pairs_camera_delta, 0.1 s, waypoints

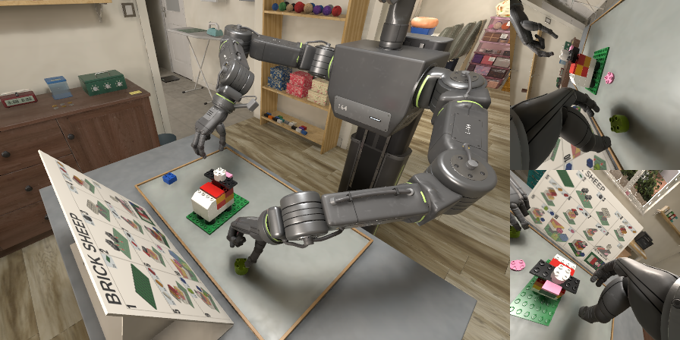R -118 -53 700, -2 82 58, -79 35 -51, 44, tips 13 11 104, 20 67 105, 5 68 105, -8 34 54, -18 33 48. L -28 177 551, -38 86 35, 51 51 -69, 44, tips 13 -12 105, 20 -67 106, 5 -68 105, -8 -34 56, -18 -33 50. Base. Camera 535, 1 -81 -59

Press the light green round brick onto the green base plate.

R: position x=-42 y=-39 z=+86 rotation rx=+0.5 ry=+16.8 rz=+11.8 grip=+1 thumb thumb_x=+0 thumb_y=+0 thumb_z=+0 index index_x=+0 index_y=+0 index_z=+0 middle middle_x=+0 middle_y=+0 middle_z=+0 ring ring_x=+0 ring_y=+0 ring_z=+0 little little_x=+0 little_y=+0 little_z=+0 | L: position x=-1 y=+8 z=+6 rotation rx=+0.2 ry=-0.1 rz=-0.2 grip=-1 thumb thumb_x=+0 thumb_y=+0 thumb_z=+0 index index_x=+0 index_y=+0 index_z=+0 middle middle_x=+0 middle_y=+0 middle_z=+0 ring ring_x=+0 ring_y=+1 ring_z=+0 little little_x=+1 little_y=+0 little_z=-2 | base forward=+0 left=+0 turn_left=+0.0
